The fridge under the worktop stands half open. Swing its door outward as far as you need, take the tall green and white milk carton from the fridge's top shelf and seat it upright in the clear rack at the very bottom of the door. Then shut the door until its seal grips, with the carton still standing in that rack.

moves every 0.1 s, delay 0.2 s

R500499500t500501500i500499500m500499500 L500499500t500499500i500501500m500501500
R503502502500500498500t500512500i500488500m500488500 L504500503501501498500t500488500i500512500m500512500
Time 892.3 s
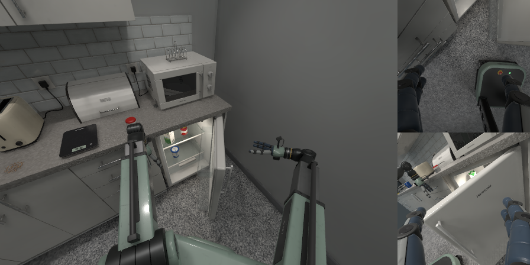C543 R578653383413521544549543576126t500425646i512574647m488574647e616636336 L427669370500600500596500473126t500575645i512426647m488426647e435611346

R507507505501501496500 L510502508503502495500
R513515509502502492500t500511499i500489499m500489499 L519504515506504491500t500489500i500511500m500511500
R518522513502503488500t500507499i500490499m500490499 L526506522510506488500t500496500i500499500m500499500
R523527517502503485500t500506500i500489500m500489500 L532507526513508486500t500494502i500506501m500506501
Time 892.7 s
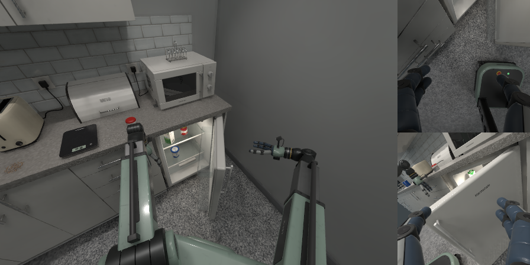C543 R579654384414523545551541576110t500436646i512563647m488563647e617636336 L429670372503600502596498472111t500565646i512437647m488437647e435611347

R526531520502503483500t500506500i500488500m500488500 L535508529515508486500t500501500i500504500m500504500
R528533521502503482500t500506500i500488500m500488500 L537508529517508486500t500500499i500503499m500503499
R529534522502503481500t500507500i500488500m500488500 L537508529518508487500t500499498i500501499m500501499
R529535522501502481500t500508500i500488500m500488500 L537507529520508489500t500494500i500504500m500504500
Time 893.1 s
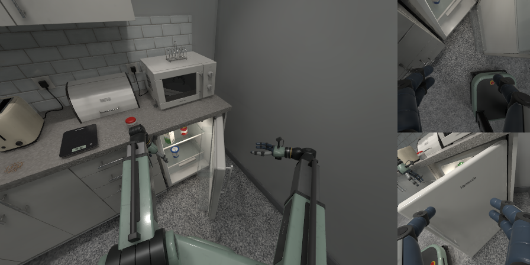C543 R585662388419534548558532575093t500442646i512552647m488552647e620637339 L438672379516598512593489464103t500560647i512441647m488441647e436614348

R529535522500502481500t500509500i500495500m500495500 L537506529521507490500t500480501i500516501m500516501
R529536523500501481500t500509500i500495500m500495500 L536505529522507492500t500495501i500505501m500505501
R529536523499501480500t500509500i500496500m500496500 L536504530523506493500t500504499i500496499m500496499
R528534522499501481500t500509500 L533502530523505495500i500491499m500491499
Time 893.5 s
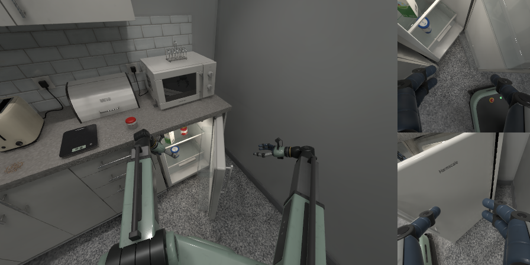C543 R596675397430551550565517574070t500452646i512539647m488539647e624640345 L452675390532589532587486452085t500551647i512449647m488449647e439619347

R526531520498500483500t500502500i500496500m500496500 L530500530522504497500
R521526516498500486500t500513498i500488498m500488498 L525498527519503498500
R516520513498500490500t500505499i500496499m500496499 L519497523515503499500
R510512508499500493500t500516497i500490498m500490498 L512498515510502499500
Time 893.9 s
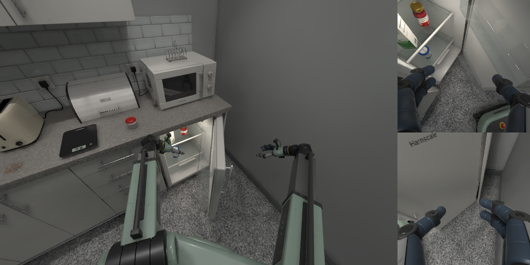C543 R605687403442564550567504574058t500460646i512535647m488535647e626642352 L463675400539577550583494445099t500559645i512443647m488443647e444625345

Rt500497501i500506501m500506501 L506498508
R502501501
hold
hold
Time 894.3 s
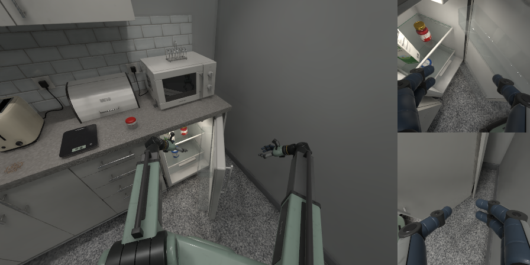C543 R609691406447569548567500574043t500469644i512530646m488530646e627644356 L467675405541571558582500443099t500559645i512442647m488442647e447628346

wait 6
R500501500 L500500500
R500504500e500505500 L500504500e500505500
R500508500e500509500 L500508500e501509499
R500513500e500514500 L500513500e501514499
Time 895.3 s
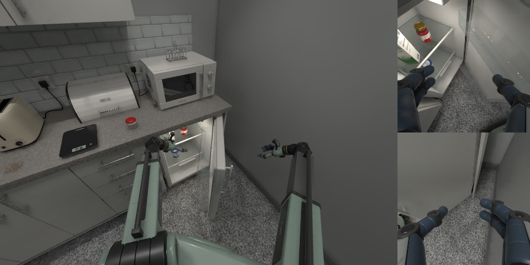C543 R609691406447569549567500574054t500464646i512535647m488535647e627644356 L467675406541571558582500443099t500559645i512442647m488442647e447629346

R500517500e500517500 L500517500e500518500
R500521500e500522500 L500521500e501522499
R500525500e500526500 L500525499e501526499
R500529500e500529500 L500529499e501530499
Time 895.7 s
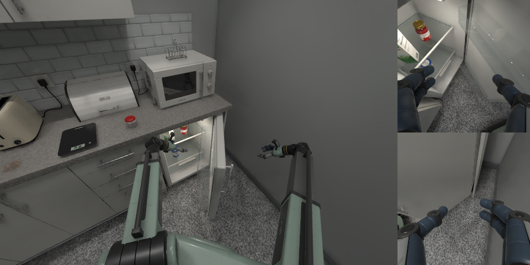C542 R609691410447569548567500574054t500464646i512535647m488535647e628644361 L467674409541571558582500443099t500559645i512442647m488442647e447628350

R500530500e500531500 L500530499e501531499
R500531500e500531500 L500531500e501532500
R500528500e500529499 L500529500e500530500
R500527500e500528499 L500527500e500528500
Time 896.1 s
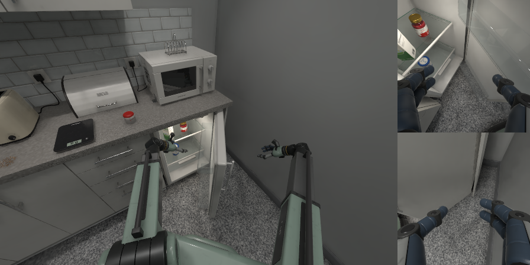C542 R613690406447569548567500574054t500464646i512535647m488535647e631643357 L471673405541571558582500443099t500559645i512442647m488442647e451627345

R500524500e500525499 L500524500e501525500
R500522499e500523499 L500521500e501522500
R500521499e500522499 L500521500e501522500
R500522499e500523499 L500521500e501523499
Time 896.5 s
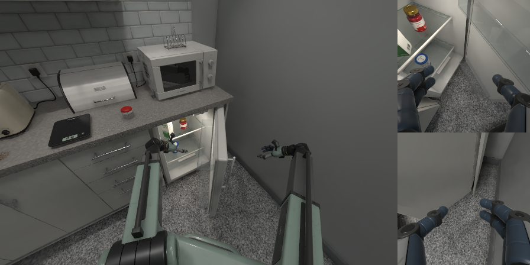C542 R610692411447569549567500574054t500464646i512535647m488535647e629645361 L468675410541571558582500443099t500559645i512442647m488442647e448630350

R500523500e500524500 L500523500e501525499
R500525500e500526500 L500525500e500526499
R500523500e500524500 L500524500e500525499
R500522500e500523500 L500522500e500523499
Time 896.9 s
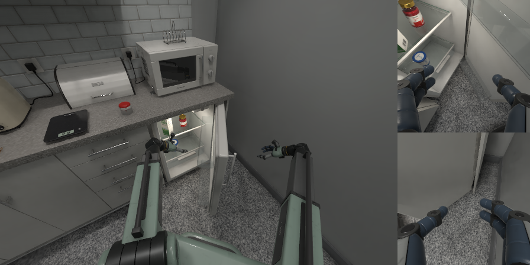C541 R610688410446569548567500574054t500464646i512535647m488535647e629642360 L468672408540571558582500443099t500559645i512442647m488442647e449626348

R500521500e500522500 L499521500e500522499
R500520500e500521500 L499520500e501522499
R500522500e499523500 L500522500e501524500
R500525500e499526500 L500525500e501527500
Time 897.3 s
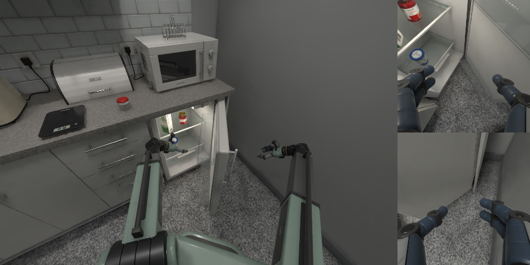C543 R610693407447569548567500574054t500464646i512535647m488535647e629645358 L468676406541571558582500443099t500559645i512442647m488442647e448630347

R500527500e499528500 L500527499e501528499
R500525500e500526500 L500525499e501526499
R500524500e500525499 L500524499e501526499
R500526500e500527499 L500526500e501527500
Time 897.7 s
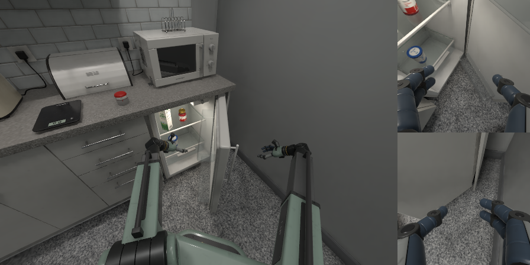C542 R612687411447569548567500574054t500464646i512535647m488535647e630640361 L470671410541571558582500443099t500559645i512442647m488442647e450624350

R500523500e500525499 L500524500e500525500
R500525500e499526499 L500525500e501526500
R500522500e499523499 L500521500e501523500
R500521500e500522500 L500521500e500522500
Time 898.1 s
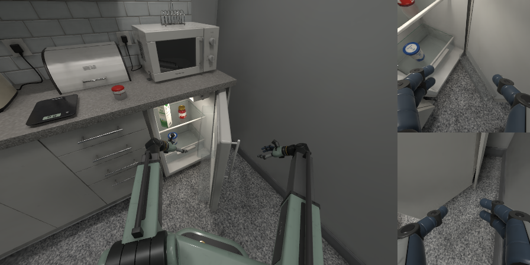C542 R611694408447569549568500574054t500464646i512535647m488535647e630646358 L469677407541571558582500442099t500559645i512442647m488442647e449631348

R500521500e499522499 L500521500e500523500
R500521500e499522499 L500521500e501523500
R500521499e499522499 L500521500e501522500
R500520499e499521499 L500520500e501521500
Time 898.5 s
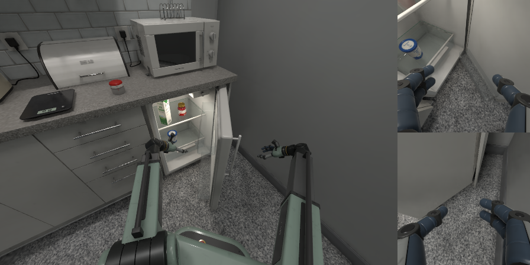C542 R612692408446569548567500574054t500464646i512535647m488535647e631645359 L470676407540571558582500443099t500559645i512442647m488442647e450630347

R500519500e499521500 L500520500e500521500
R500522500e500523500 L500522500e501524499
R500525500e499526500 L500524500e500526499
R500525500e499526500 L500525500e500526500
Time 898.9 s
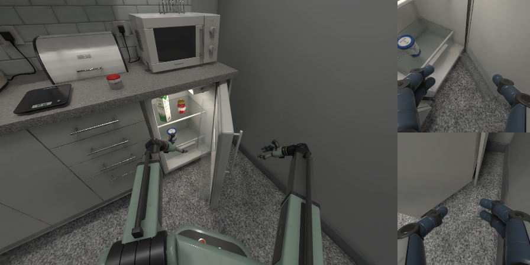C542 R615689410447569549568500574054t500464646i512535647m488535647e634642360 L474672409541571558582500443099t500559645i512442647m488442647e453626350

R500523500e499524500 L500523500e500525499
R500524500e500525500 L500525500e501526500
R500525500e500526500 L500525500e500526500
R500526500e499527500 L500526500e500527500
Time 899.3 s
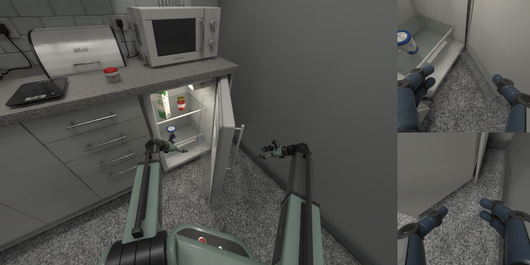C542 R608690410447569548567500574054t500464646i512535647m488535647e626643360 L466674409541571558582500443099t500559645i512442647m488442647e446627349

R500525500e499526500 L500525500e500526499
R500522500e499523499 L500522499e500524499
R500522500e499523499 L499522499e501524500
R500524500e500525500 L499524500e500525500
